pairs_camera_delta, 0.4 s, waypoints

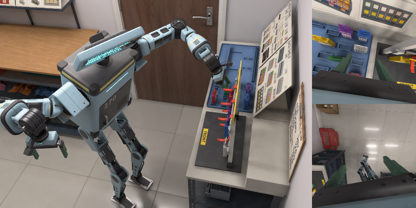R -426 207 1295, 9 71 70, -100 6 7, 110. L 421 -104 1883, 57 68 46, -28 69 -66, 69. Base. Camera 1448, -10 -71 -70

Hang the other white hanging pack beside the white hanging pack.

R: position x=+0 y=+0 z=+0 | L: position x=+58 y=+56 z=+55 rotation rx=+0.7 ry=-0.1 rz=+0.1
